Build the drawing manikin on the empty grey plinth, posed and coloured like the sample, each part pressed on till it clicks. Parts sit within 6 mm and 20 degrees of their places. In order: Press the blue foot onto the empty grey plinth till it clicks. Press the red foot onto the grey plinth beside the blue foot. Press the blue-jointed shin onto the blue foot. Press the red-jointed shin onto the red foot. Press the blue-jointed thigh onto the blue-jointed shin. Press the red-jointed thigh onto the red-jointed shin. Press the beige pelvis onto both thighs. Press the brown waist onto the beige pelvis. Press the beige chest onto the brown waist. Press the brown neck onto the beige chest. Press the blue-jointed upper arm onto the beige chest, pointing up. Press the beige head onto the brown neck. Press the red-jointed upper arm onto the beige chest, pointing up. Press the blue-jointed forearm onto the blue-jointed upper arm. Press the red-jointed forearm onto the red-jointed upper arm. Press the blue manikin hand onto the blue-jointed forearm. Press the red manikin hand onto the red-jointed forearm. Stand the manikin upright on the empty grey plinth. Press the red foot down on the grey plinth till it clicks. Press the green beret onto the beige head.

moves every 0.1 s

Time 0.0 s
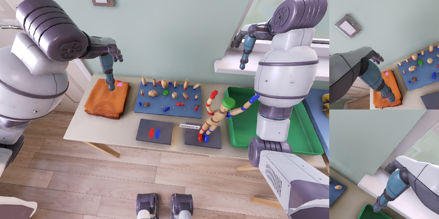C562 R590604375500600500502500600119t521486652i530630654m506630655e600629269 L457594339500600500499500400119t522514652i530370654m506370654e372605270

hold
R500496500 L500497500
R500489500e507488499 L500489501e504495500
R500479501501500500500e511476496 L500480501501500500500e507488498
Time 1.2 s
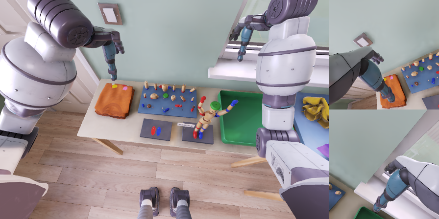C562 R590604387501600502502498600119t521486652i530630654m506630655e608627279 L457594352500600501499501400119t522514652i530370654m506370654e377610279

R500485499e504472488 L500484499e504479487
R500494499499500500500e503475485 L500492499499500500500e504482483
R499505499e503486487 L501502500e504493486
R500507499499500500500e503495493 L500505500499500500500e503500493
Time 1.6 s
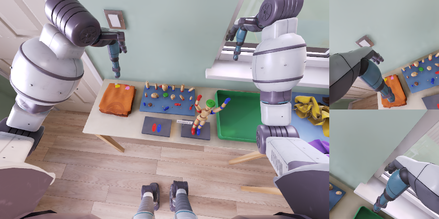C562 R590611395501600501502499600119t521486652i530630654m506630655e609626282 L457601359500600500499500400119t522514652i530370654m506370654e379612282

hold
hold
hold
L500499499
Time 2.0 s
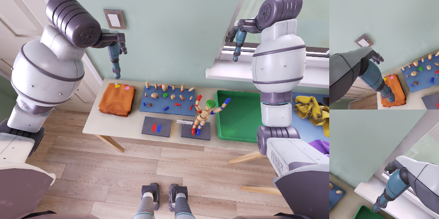C562 R591611394501600500502500600119t521486652i530630654m506630655e610626280 L457601358500600500499500400119t522514652i530370654m506370654e379613280

B499502498
L500499500 B498505495
B496509490
B495513485
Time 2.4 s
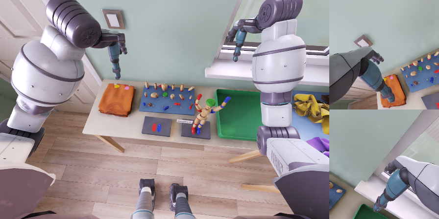C562 R590611394500600500502500600119t521486652i530630654m506630655e609626280 L457601358500600500499500400119t522514652i530370654m506370654e379613280

B493518481
B492522477
B490525474
B489528470
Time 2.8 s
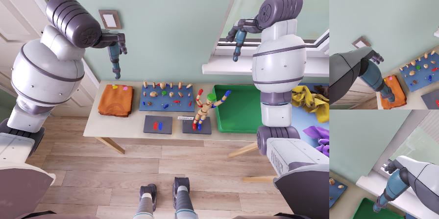C562 R591611394500600500502500600119t521486652i530630654m506630655e610626282 L457601358500600500499500400119t522514652i530370654m506370654e380613280

B488531467
B487534463
B486537461
B486539459
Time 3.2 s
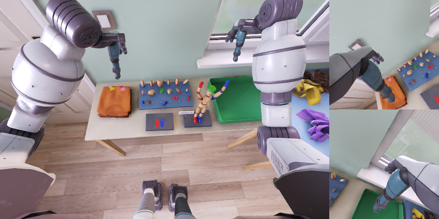C562 R590611394500600500502500600119t521486652i530630654m506630655e610626282 L457601358500600500499500400119t522514652i530370654m506370654e380613279

B486540458
B485541457
B485541456
B485541455
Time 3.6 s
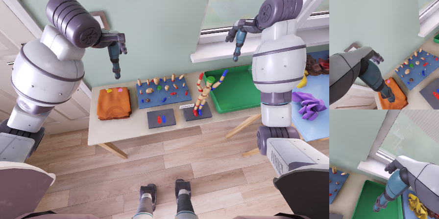C562 R591611394500600501502499600119t521486652i530630654m506630655e610626283 L457601358500600500499500400119t522514652i530370654m506370654e380613279

B485541456
B485541457
B485540458
B486538459
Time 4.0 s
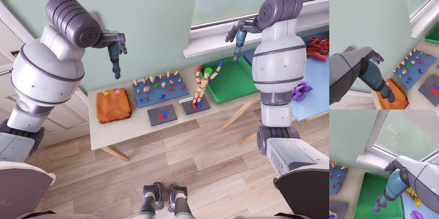C562 R591611394500600501502499600119t521486652i530630654m506630655e611626283 L457601358500600500499500400119t522514652i530370654m506370654e380613279

B486536462
B487533464
B488531467
B490528470
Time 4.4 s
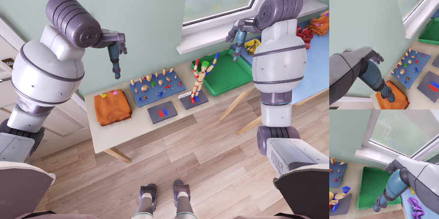C562 R591610394501600501502499600119t521486652i530630654m506630655e610626280 L457600358500600500499500400119t522514652i530370654m506370654e379613281

B491525474
B492521478
B493517482
B495512486
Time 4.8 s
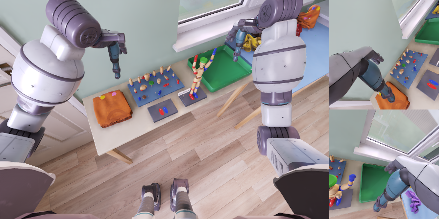C562 R591610394501600501502499600119t521486652i530630654m506630655e610626281 L457601358500600500499500400119t522514652i530370654m506370654e380613280

B496508490
B498504495
hold
hold
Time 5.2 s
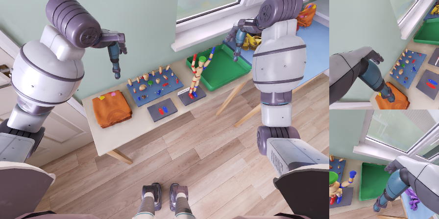C562 R591610394501600501502499600119t521486652i530630654m506630655e610626280 L457600358500600500499500400119t522514652i530370654m506370654e379613280

hold
Li499500500m500510500
Li496500500m500536493
Li493500499m501563468
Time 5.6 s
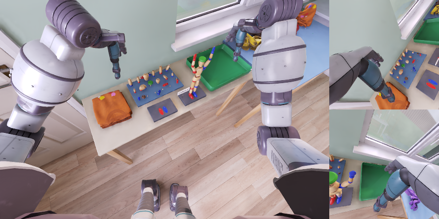C562 R591611394501600501502499600119t521486652i530630654m506630655e610626280 L457600358500600500499500400109t522514652i527371653m506398650e379613280

Li493500499m502557448
Lm503533451
hold
Lm501503489
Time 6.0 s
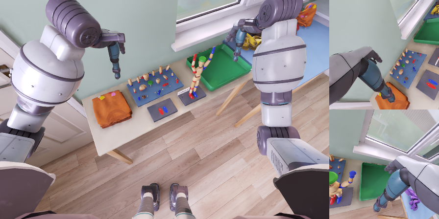C562 R591611394501600500502499600119t521486652i530630654m506630655e609626280 L457600358500600500499500400086t522514652i521371653m508444597e379613280

hold
hold
hold
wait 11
R501503496503498500500 L503505502500501500500t500499500i500508502
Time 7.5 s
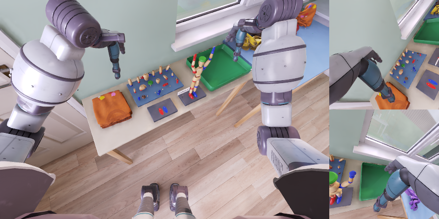C562 R591611394501600501502499600119t521486652i530630654m506630655e610626280 L457600358500600500499500400085t522514652i521371653m509445593e379613280

R501507492507495500500 L506511504t500495501i500512502
R502513487511491501500 L512522507500503500500t500492501i500513501
R503516484513489502500 L517530510500504500500t500491501i500511500
R504519482514488502500 L521540514500505500500t500490500i500510500
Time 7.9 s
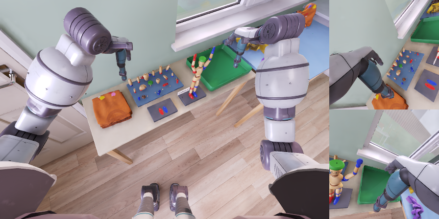C562 R591615390499599514491486599119t521486652i530630654m506630654e612632267 L461608361500600500496500400069t522506653i521387654m509445593e381616279

R503519482515488503500 L523544516500505500500t500490500i500510499
R503520482515488503500 L523547517501505500500t499490500i500510494
R504521482515488504500 L523547516501505500500t499490500i501510488
R504521482514488505500 L523547516501505500500t500490497i502509484
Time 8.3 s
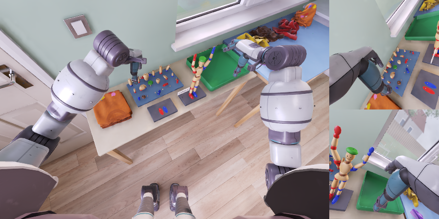C562 R592623383491593535474464589119t521486652i530630654m506630654e614638246 L472629369500600499488499401046t521491653i522403645m509445593e387622277

R504521482514488506500 L524546516501505500500t501490491i502506490
R505521482514488506500e502506454 L525547517501506499500t502489483i501503493
R505522482514488507500e502503458 L524547517501506499500t502491483i501503497
R505522483514488507500e502501464 L524547517501506500500t501496490
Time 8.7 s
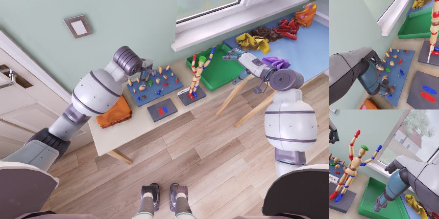C562 R593631376476584549463445575119t521486652i530630654m506630654e615640228 L481648375500600499480499402030t524477635i525409635m509445593e394627276

R505522484513488508500e500501471 L524546517501506500500t500498499
R505522484512488509500e493504479 L524547517501506499500t500497502i500504499m500500499
R504522484512487509500 L522546516501505499500t500500499i499500500m500501500
R504521485512487509500 L519544514501504499500t500500499i500501500
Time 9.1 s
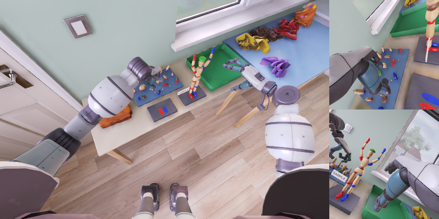C562 R594639369459571558458429557119t521486652i530630654m506630654e613642218 L491667382500600499472499404027t524475635i525411635m509446593e402631277

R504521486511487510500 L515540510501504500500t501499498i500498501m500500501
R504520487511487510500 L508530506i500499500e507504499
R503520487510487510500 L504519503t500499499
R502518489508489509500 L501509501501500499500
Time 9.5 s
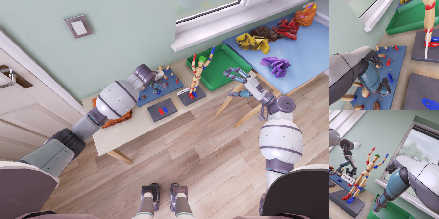C562 R595646364440555559460416538119t521486652i530630654m506630654e604646220 L494678384499600499469499405026t524474633i525410635m509446593e407633277

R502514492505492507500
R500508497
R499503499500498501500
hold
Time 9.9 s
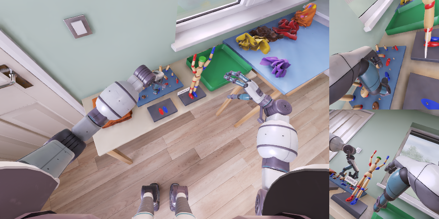C562 R595649362435550557463413533119t521486652i530630654m506630654e602647223 L494678384500600500469500405026t524474633i525410635m509446593e407633277

hold
hold
hold
L499499502500503500500t500501500i500499500
L498499504500505500500
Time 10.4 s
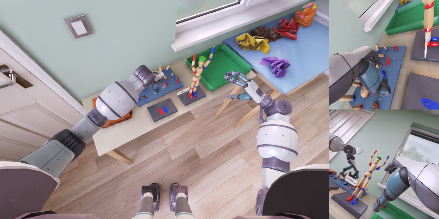C562 R595649362435550557462414533119t521486652i530630654m506630654e602647223 L494678384500600500468500405026t524474633i525410635m509446593e406633277

L496498506500508500500
L496499507500509500500
L496500507500508500500
L497503504500506500500
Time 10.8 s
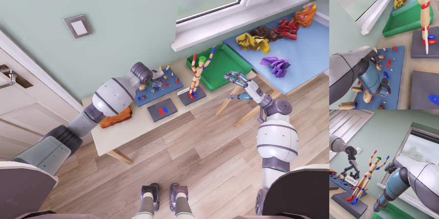C562 R595649362435550557462414533119t521486652i530630654m506630654e602647223 L493678387499600500458500409027t524475633i525409635m509446593e403630280

hold
L499500501500501499500
hold
hold
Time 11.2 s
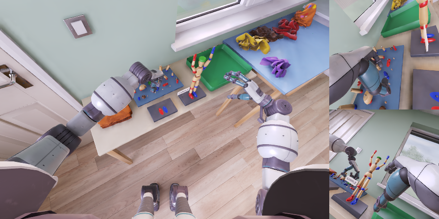C562 R595649362435550557462414533119t521486652i530630654m506630654e602647223 L492679388500600500455500411027t524475633i525409635m509446593e402629280

hold
L500499500500496500500t500497500i500503500
L500499500500492500500t500493500i500507500
L501499500500487500500t500490500i501510500
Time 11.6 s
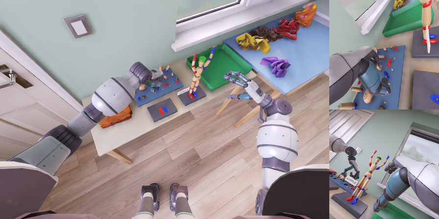C562 R595649362435550557462414533119t521486652i530630654m506630654e602647223 L492678388501600500460500408023t524472633i525412635m509446593e404630280

L500499500500483501500t501495499i501505499m500500498
L500499500500481501500t500504500i500500501m499500500
L500499501500481501500t500502500i500501500
L499501500500481501500t500499501m500500501
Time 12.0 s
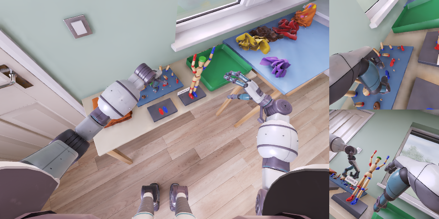C562 R595649362435550557462414533119t521486652i530630654m506630654e602647223 L492678388501600500480500402018t524469633i526417635m508446593e411635277

L499501500500480501500t500496500e519510496
L499500500500480501500t500497500
L499500501500481501500t501491497i502510497m500500497
L500500501500481501500t499500500i500501500m500500499
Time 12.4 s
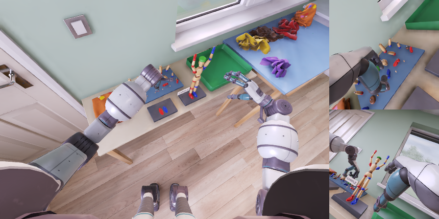C562 R595649362435550557462414533119t521486652i530630654m506630654e602647223 L492678388501600499508499400013t524466633i526419635m509446593e419639275

L499501501500481501500t499500500i500501500
L500501500500481501500i499495502m500500502
L500500500500481501500
L500500501500480501500
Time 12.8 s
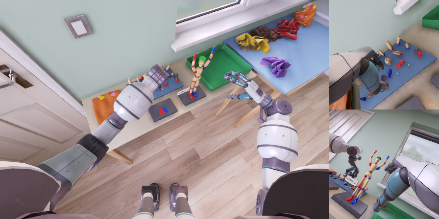C562 R595649362435550557462414533119t521486652i530630654m506630654e602647223 L491678388501600499537499407011t524464633i526420635m509446593e428642274

L499500501500480502500
L499500501500481502500e523501505
L500500501500481501500
L499500501500481501500
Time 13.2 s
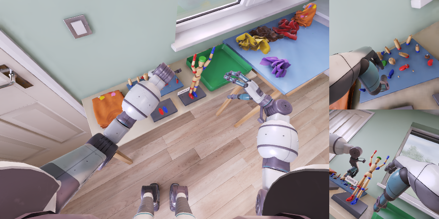C562 R595649362435550557462414533119t521486652i530630654m506630654e602647223 L491678388501600500558499418011t524464633i526419635m509446593e438643276

L500500500500481501500
L499500501500481501500
L500501501500481501500
L500502501500484501500
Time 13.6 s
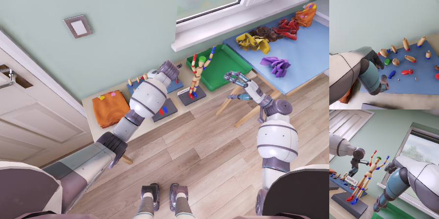C562 R595649362435550557462414533119t521486652i530630654m506630654e602647223 L490678389501600500580499439011t524464633i526419635m509446593e448643277

L500503500500489501500e513497506
L500502499500494501500
R500500500
L500500500
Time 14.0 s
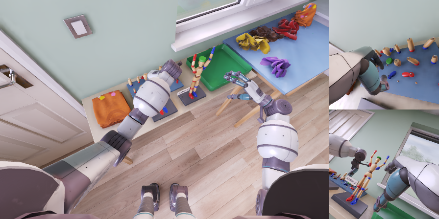C562 R595649362435550557462414533119t521486652i530630654m506630654e602647223 L490679389500600500586500448011t524464633i526419635m509446593e452642278

hold
hold
hold
L500504500
L500508501
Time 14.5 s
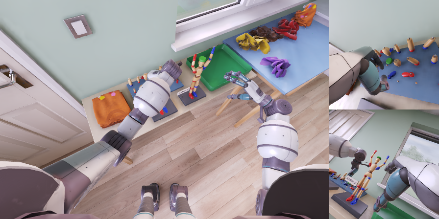C562 R595649362435550557462414533119t521486652i530630654m506630654e602647223 L490680389500600500586500448011t524464633i526419635m509446593e452642278

L500515501
L500520501
L500522500
L500519500
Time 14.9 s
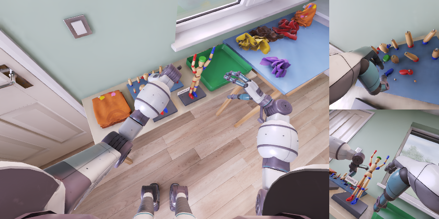C562 R595649362435550557462414533119t521486652i530630654m506630654e602647223 L490688389500600500586500448011t524464633i526419635m509446593e453642277

L500514500
L500510500
L500507500
L500504500
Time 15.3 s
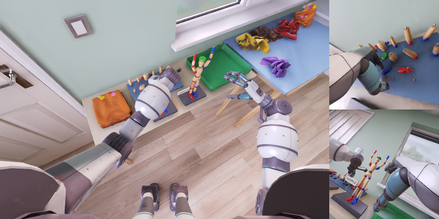C562 R595649362435550557462414533119t521486652i530630654m506630654e602647223 L490692389500600500586500448011t524464633i526419635m509446593e453643277

L500502500
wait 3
L500501500
L500502500
L500502500
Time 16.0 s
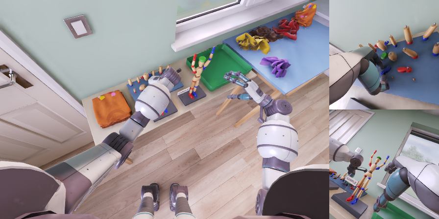C562 R595649362435550557462414533119t521486652i530630654m506630654e602647223 L490692389500600500586500448011t524464633i526419635m509446593e453643276

L500502500
L500502500
L500503500
L500500500
hold
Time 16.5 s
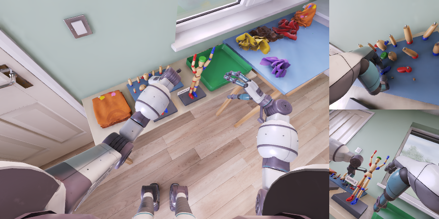C562 R595649362435550557462414533119t521486652i530630654m506630654e602647223 L490693389500600500586500448011t524464633i526419635m509446593e453643276

hold
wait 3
Lt500497500i500503500
Lt500495500i500505500
hold
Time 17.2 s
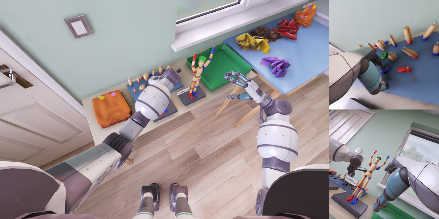C562 R595649362435550557462414533119t521486652i530630654m506630654e602647223 L490693389500600500586500448007t524461633i526422635m509446593e453643276

L501500500i500505500
Li500505500
Lt500499500i500505500
Lt500501500i500500499
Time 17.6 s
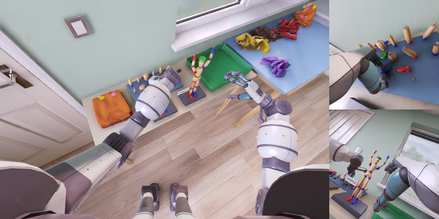C562 R595649362435550557462414533119t521486652i530630654m506630654e602647223 L491693389500600500586500448003t524459633i527427636m509446593e453643276

L500501500t501499499i501501499m500500497
L500502500t501498499m500501496
L500502500t500497499i500503499m500501496
L500502500t500497499m500500496
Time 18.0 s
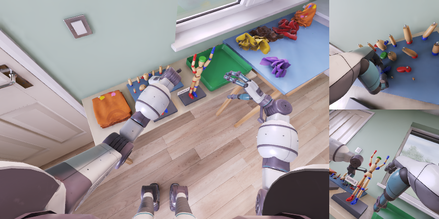C562 R595649362435550557462414533119t521486652i530630654m506630654e602647223 L491693389500600500586500448003t524459632i527427635m509446590e454643276

Lm500500496
Lm500500496
Lm500500496
Lm500500496
